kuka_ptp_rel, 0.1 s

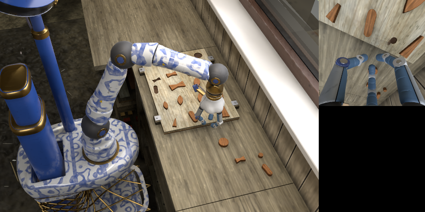R joints -23 22 -52 87 17 80 -25, 491 -118 864, -1 1 -100, 100 -8 -1, 24, tips 0 -20 146, 17 10 147, -17 10 146. Torso joints 273. Base. Camera 90 -921 1943, 16 64 -75, 97 -25 0

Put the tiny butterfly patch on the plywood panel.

PTP_REL {A1 4.47, A2 2.45, A3 1.05, A4 -3.37, A5 1.69, A6 1.38, A7 -3.57}
